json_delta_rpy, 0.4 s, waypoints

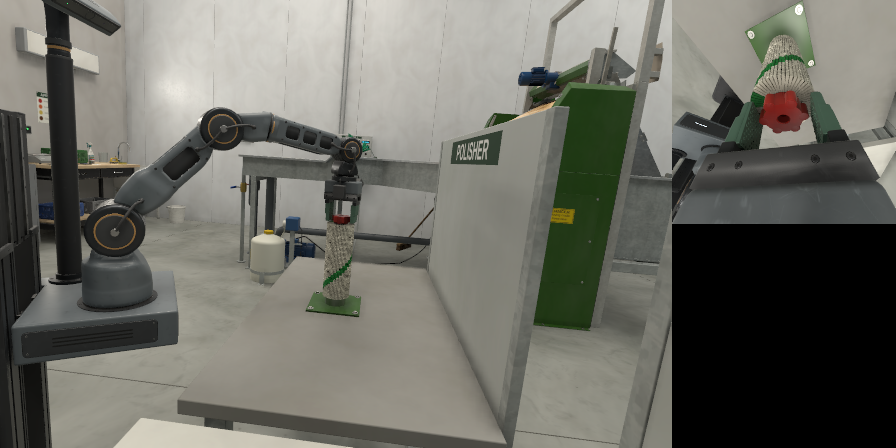R 613 10 1022, 0 0 -100, 74 -67 0, 60. Base. Camera 142 -941 1184, 43 89 -17, 90 -42 7

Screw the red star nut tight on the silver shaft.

{"arm": {"position": {"x": 0.1, "y": 0.1, "z": 0.8}, "rotation": {"roll": 0.3, "pitch": 0.2, "yaw": 51.5}}}
